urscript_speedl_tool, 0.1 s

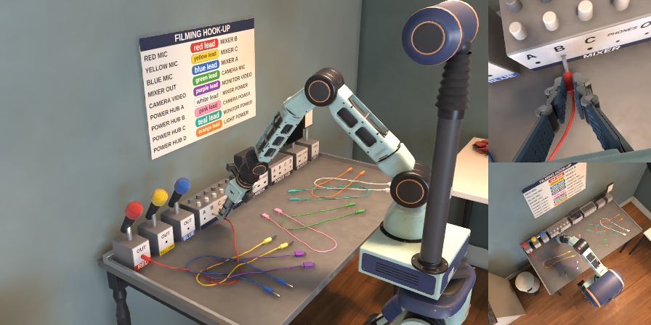R -96 843 1545, -43 84 33, 61 0 80, 12. Base. Camera 899, -1 39 92, 100 3 0

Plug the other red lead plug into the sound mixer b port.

speedl(in_tool([0.019, -0.001, 0.009, 0.00, 0.00, 0.00]), a=5)
rq_move(255)
set_base([0.000, 0.000, 0.00])
